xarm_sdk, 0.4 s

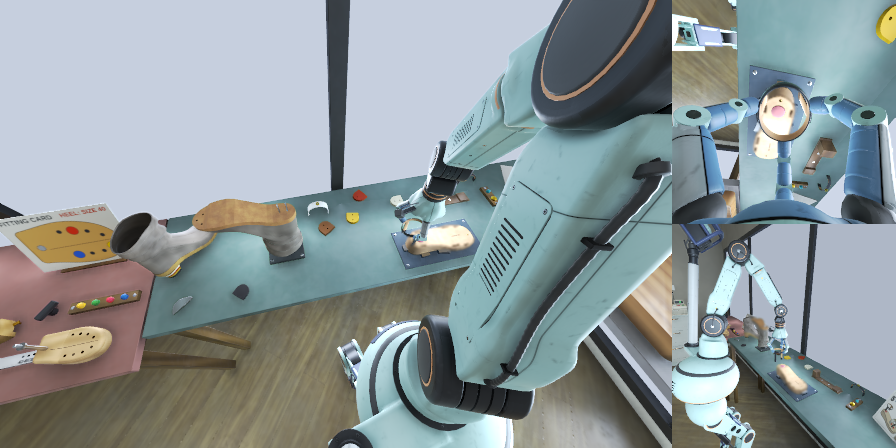R 283 -175 150, 0 1 -100, 88 -47 0, 59, tips 0 -38 141, 33 19 142, -31 18 140. Base. Camera 37 183 717, 51 -21 -84, -38 -93 0
arm.set_servo_cartesian([283.4, -175.0, 149.6, 179.9, -0.4, 61.8])
arm.set_gripper_position(351)
arm.move_thumb(0.0, -37.9, 141.3)
arm.move_index(32.9, 19.0, 141.8)
arm.move_middle(-31.2, 18.2, 140.3)
base.move(0.0, 0.0, 0.0)

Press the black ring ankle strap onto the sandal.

arm.set_servo_cartesian([273.6, -219.6, 145.2, 180.0, -0.4, 50.5])
arm.set_gripper_position(264)
arm.move_thumb(0.0, -24.9, 137.1)
arm.move_index(17.0, 8.0, 135.8)
arm.move_middle(-15.8, 9.3, 134.1)
base.move(-0.1, 0.1, 0.0)
